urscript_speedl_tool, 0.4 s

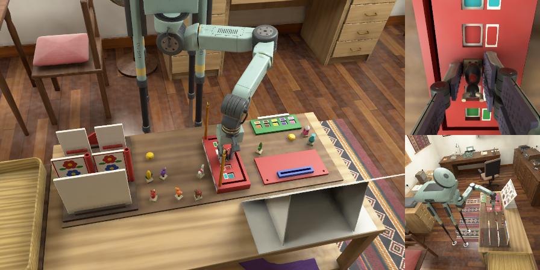R 132 984 806, 0 100 1, -98 0 -21, 26. Base. Camera 1782, 3 74 68, 100 -5 0

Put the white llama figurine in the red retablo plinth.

speedl(in_tool([0.004, 0.010, -0.134, 0.00, 0.00, 0.07]), a=5)
rq_move(186)
set_base([0.000, 0.000, 0.000])
